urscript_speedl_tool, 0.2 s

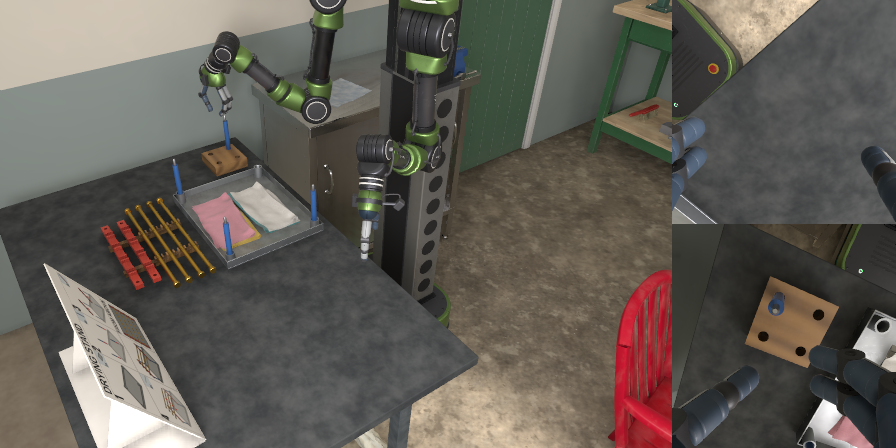R -403 908 1834, 0 100 0, 89 0 -46, 36, tips 0 -27 145, 12 26 147, -12 26 147. L 79 956 1192, -1 100 0, -17 0 -99, 113, tips 0 66 146, 12 -64 146, -12 -64 147. Base. Camera 1918, 0 61 80, 100 0 0

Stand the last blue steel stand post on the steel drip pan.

speedl(in_tool([0.086, -0.013, 0.019, 0.00, -0.01, 0.09]), a=5) # right
rq_move(181) # right
set_thumb([0.000, 0.000, 0.000]) # right
set_index([0.000, 0.000, 0.000]) # right
set_middle([0.000, 0.000, 0.000]) # right
speedl(in_tool([0.000, 0.000, 0.000, 0.00, 0.00, 0.00]), a=5) # left
rq_move(27) # left
set_thumb([0.000, 0.000, 0.000]) # left
set_index([0.000, 0.000, 0.000]) # left
set_middle([0.000, 0.000, 0.000]) # left
set_base([0.000, 0.000, 0.00])
